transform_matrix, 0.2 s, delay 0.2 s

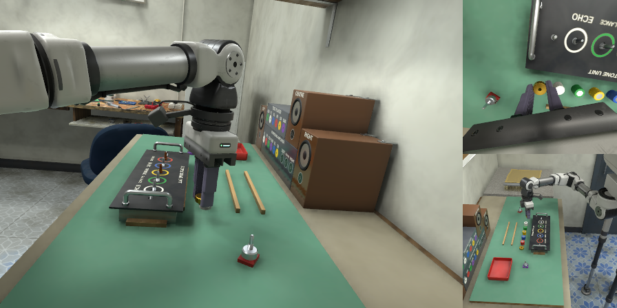R 680 -172 61, -1 -1 -100, -22 98 0, 24. Base. Camera 579 -616 272, 29 92 -27, 95 -27 12
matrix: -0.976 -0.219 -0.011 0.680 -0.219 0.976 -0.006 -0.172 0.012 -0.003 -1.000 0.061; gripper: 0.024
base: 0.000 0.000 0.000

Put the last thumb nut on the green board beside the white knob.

matrix: -0.986 -0.167 -0.003 0.688 -0.167 0.986 -0.002 -0.175 0.004 -0.001 -1.000 0.034; gripper: 0.000
